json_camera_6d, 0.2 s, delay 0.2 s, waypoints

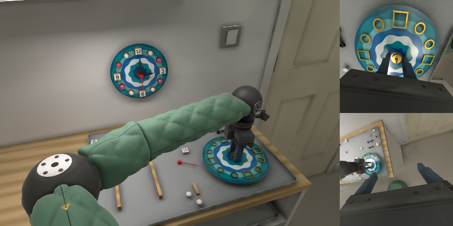R 543 -148 609, -24 61 75, 94 -4 34, 110. L 222 136 746, 2 82 57, 12 56 -82, 32. Camera 583, -2 -82 -57
{"right": {"position": [0.543, -0.148, 0.609], "rotation": [-0.239, -0.790, 0.565, 0.941, -0.044, 0.337], "gripper": 0.110}, "left": {"position": [0.222, 0.136, 0.746], "rotation": [0.993, -0.083, 0.087, 0.119, 0.559, -0.820], "gripper": 0.032}}

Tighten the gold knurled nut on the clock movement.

{"right": {"position": [0.543, -0.148, 0.609], "rotation": [-0.247, -0.784, 0.569, 0.938, -0.047, 0.342], "gripper": 0.110}, "left": {"position": [0.222, 0.136, 0.745], "rotation": [0.996, -0.065, 0.062, 0.088, 0.561, -0.823], "gripper": 0.000}}
